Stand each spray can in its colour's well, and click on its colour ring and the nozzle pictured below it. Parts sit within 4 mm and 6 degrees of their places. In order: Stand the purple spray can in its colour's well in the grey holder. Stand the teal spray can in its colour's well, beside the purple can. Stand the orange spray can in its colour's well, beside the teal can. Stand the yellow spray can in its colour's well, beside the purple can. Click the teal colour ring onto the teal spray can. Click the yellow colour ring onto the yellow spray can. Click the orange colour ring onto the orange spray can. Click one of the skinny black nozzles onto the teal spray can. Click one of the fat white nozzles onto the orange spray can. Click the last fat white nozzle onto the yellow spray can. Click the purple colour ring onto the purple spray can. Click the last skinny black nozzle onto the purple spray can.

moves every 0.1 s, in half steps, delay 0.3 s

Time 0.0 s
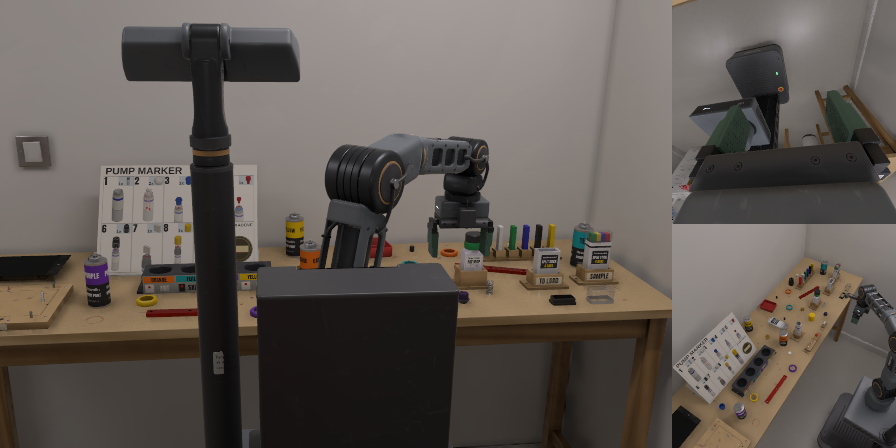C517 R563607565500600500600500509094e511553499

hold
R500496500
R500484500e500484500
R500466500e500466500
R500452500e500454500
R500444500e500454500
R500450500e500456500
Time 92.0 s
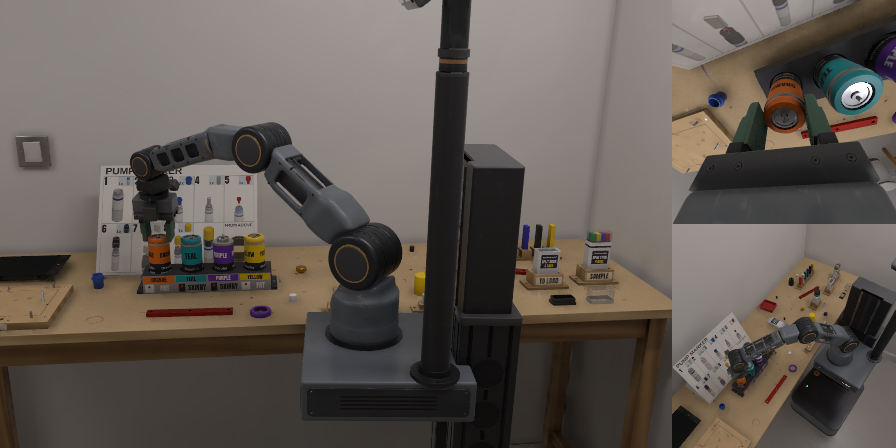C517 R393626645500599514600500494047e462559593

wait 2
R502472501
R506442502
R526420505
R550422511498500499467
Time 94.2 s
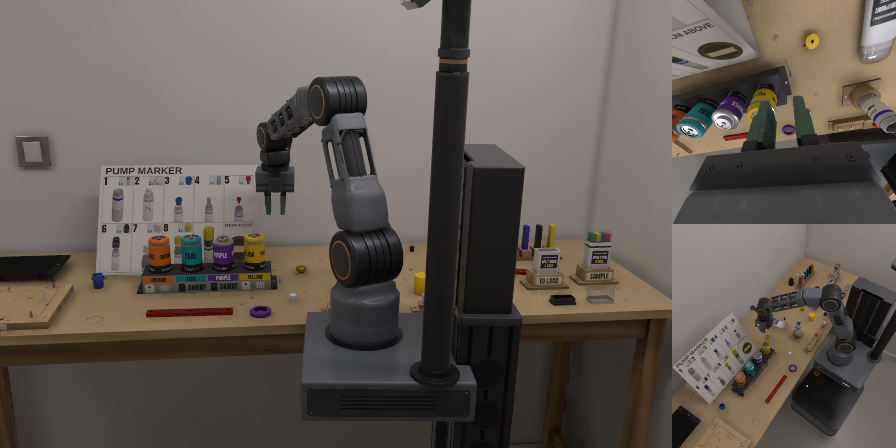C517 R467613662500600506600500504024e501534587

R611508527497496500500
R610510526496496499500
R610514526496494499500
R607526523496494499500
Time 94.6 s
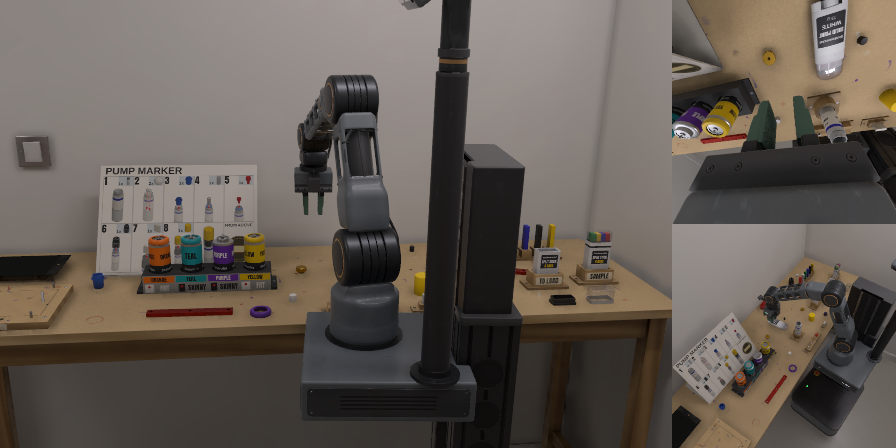C517 R490615667500600504600500507024e508533589

R595550522497496498500
R581570520
R554586515
R532588508
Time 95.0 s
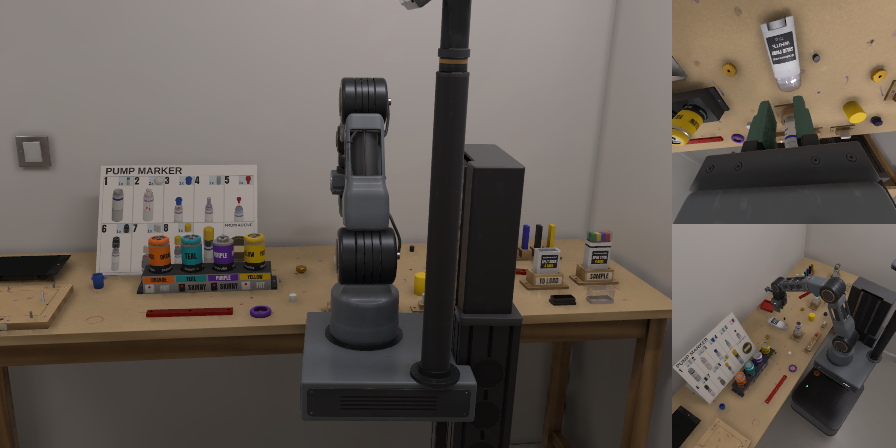C517 R513618672499600501599501510024e514535594

R513576503
R504558501
R500532500
hold
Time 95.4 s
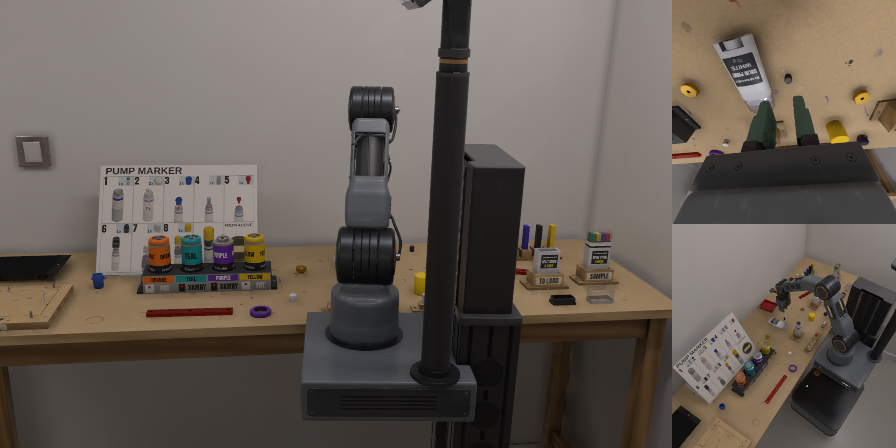C517 R526635675500600500599500511024e519541603

R500500500
hold
R500504500
R500520497
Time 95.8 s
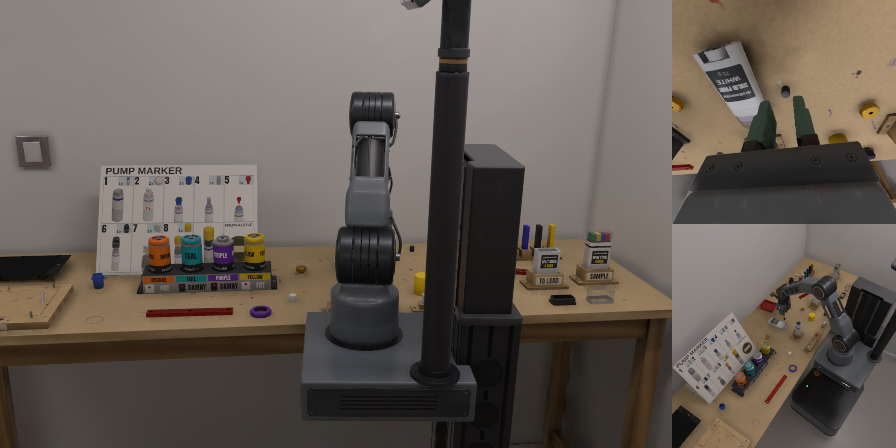C517 R527643675500600500599500511024e519543607

R501538493
R503548492
R502550494
R500546497
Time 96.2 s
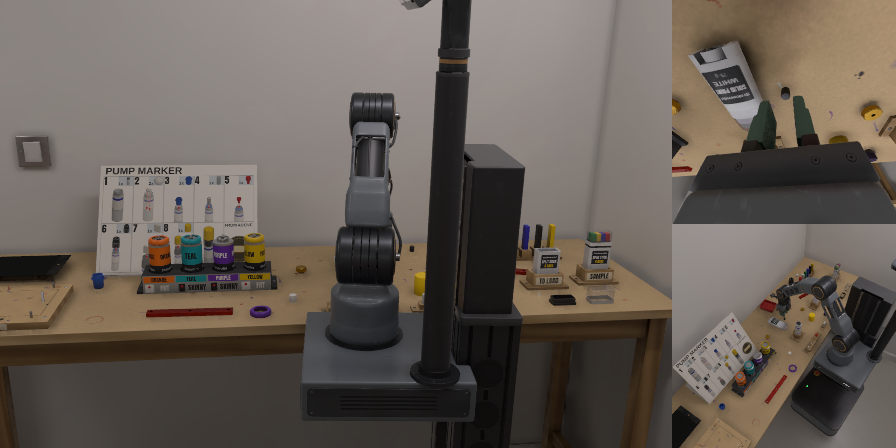C517 R527647675500600500599500511024e520545608

R498538499
R500520500
hold
R500500500
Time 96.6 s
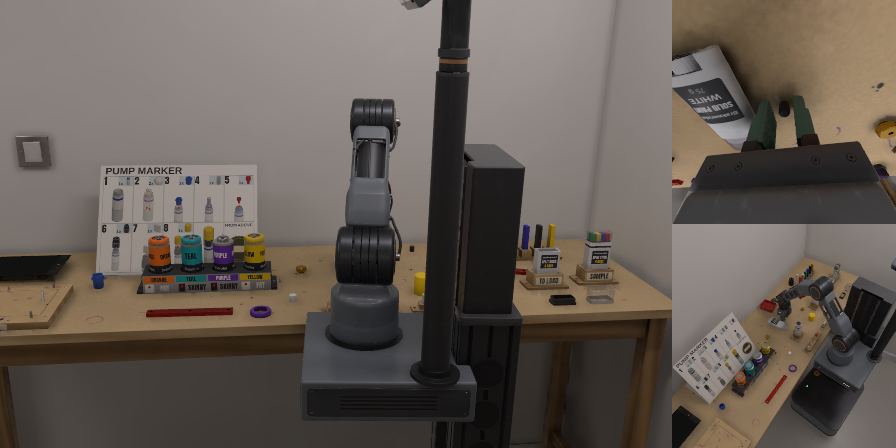C517 R527656674500600500599500511024e520548613

R500500500500500500476
hold
hold
hold
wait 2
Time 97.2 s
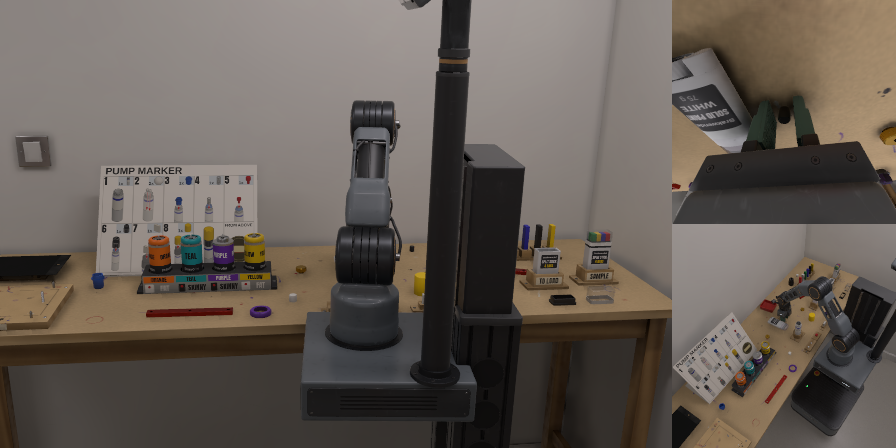C517 R527657674500600500599500511021e520549613

hold
hold
R500474500
R500444500
R497416498
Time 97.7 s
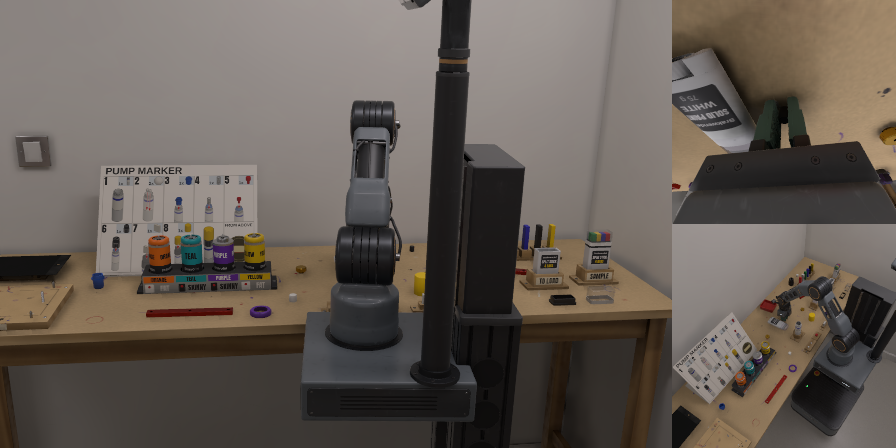C517 R527657674500600500599500511013e520549613

R491404498
R480396497
R468400492
R449408488
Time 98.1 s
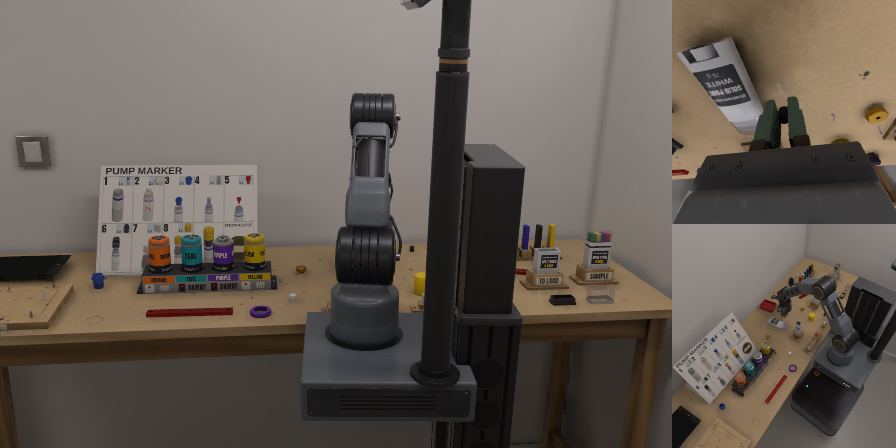C517 R526642674500600500599500511013e519542605

R434422484
R418440481
R406456477
R397474475
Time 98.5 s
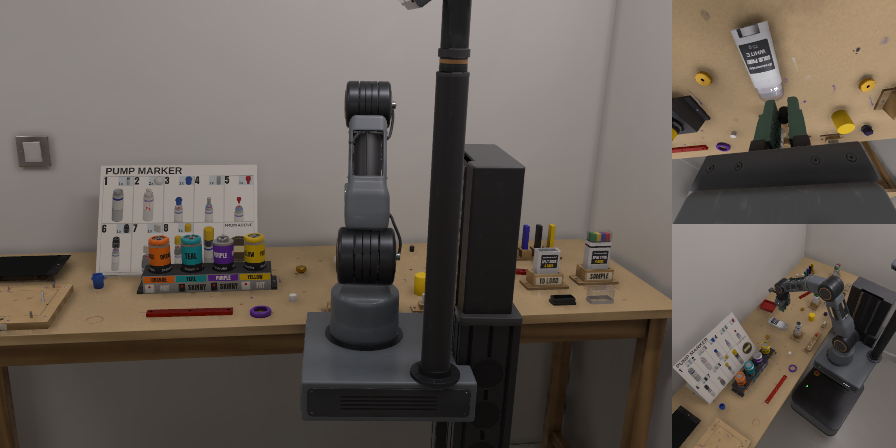C517 R518624672500600500599500511013e516537597

R396486474
R395496475
R395498475
R393500474
